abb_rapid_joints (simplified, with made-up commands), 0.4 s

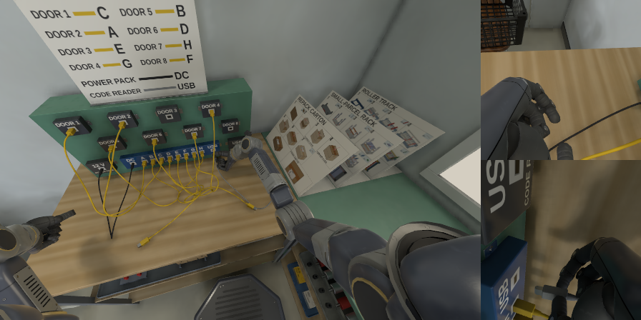R joints -3 43 -12 53 43 -68 118, 652 32 77, 38 91 -16, 0 -17 -98, 0, tips 17 35 107, 20 55 109, 6 45 62, -10 43 55, -22 42 50. L joints 94 24 -50 120 21 -94 89, 392 472 173, 71 -23 -66, 10 -91 41, 14, tips 17 -27 107, 17 -68 108, 7 -43 74, -10 -40 66, -22 -39 59. Torso joints 608. Base. Head -9 48. Camera 111 -12 648, 66 -11 -74, -16 -99 0
T_ROB_R: MoveAbsJ [-3.5,42.6,-12.1,53.5,43.5,-68.0,118.4], v10, fine, tool0;
T_ROB_R: g_MoveTo 0.0;
T_ROB_R: Set_thumb [17.2,35.0,106.9];
T_ROB_R: Set_index [19.9,54.7,108.8];
T_ROB_R: Set_middle [6.4,45.2,62.4];
T_ROB_R: Set_ring [-10.3,43.4,55.0];
T_ROB_R: Set_little [-22.2,42.0,50.1];
T_ROB_L: MoveAbsJ [94.3,24.1,-50.4,120.4,21.1,-94.4,89.0], v10, fine, tool0;
T_ROB_L: g_MoveTo 14.0;
T_ROB_L: Set_thumb [17.0,-26.5,106.6];
T_ROB_L: Set_index [17.2,-67.6,107.8];
T_ROB_L: Set_middle [6.6,-43.4,74.0];
T_ROB_L: Set_ring [-10.0,-40.2,66.2];
T_ROB_L: Set_little [-21.6,-39.2,59.3];
Set_torso [608.1];
Set_base [0.0,0.0,0.0];
Set_head [-9.4,47.8];

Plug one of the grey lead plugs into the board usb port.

T_ROB_R: MoveAbsJ [-4.0,46.4,-10.1,46.5,46.8,-69.3,118.9], v80, fine, tool0;
T_ROB_R: g_MoveTo 0.2;
T_ROB_R: Set_thumb [19.0,47.7,100.1];
T_ROB_R: Set_index [20.9,42.9,101.7];
T_ROB_R: Set_middle [6.4,45.2,62.7];
T_ROB_R: Set_ring [-10.7,43.0,55.6];
T_ROB_R: Set_little [-20.9,41.5,50.8];
T_ROB_L: g_MoveTo 13.8;
T_ROB_L: Set_thumb [16.9,-26.2,106.6];
T_ROB_L: Set_index [17.2,-67.5,107.9];
T_ROB_L: Set_middle [6.6,-43.4,74.1];
T_ROB_L: Set_ring [-10.0,-40.2,65.5];
T_ROB_L: Set_little [-21.4,-39.2,59.3];
Set_head [-9.6,47.8];
